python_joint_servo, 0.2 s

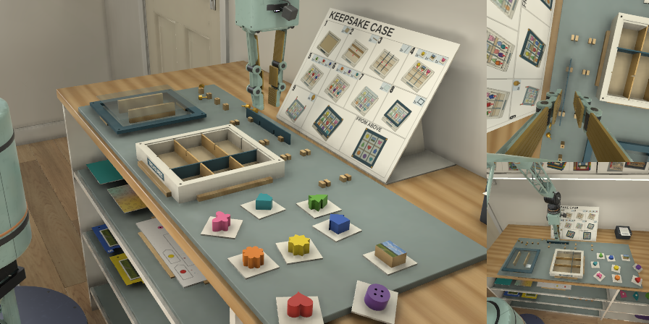R joints 62 33 111 -1 35 67, 355 -625 98, -1 -1 -100, -79 61 1, 30. Torso joints 48. Base. Camera -879 -1059 546, 84 33 -43, 37 -93 0
arm.servo_j([1.084, 0.582, 1.941, -0.025, 0.618, 1.167])
arm.gripper.move(0.030)
torso.move(0.048)
base.move(0.000, 0.000, 0.000)

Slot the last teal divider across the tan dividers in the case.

arm.servo_j([1.082, 0.598, 1.944, 0.000, 0.590, 1.177])
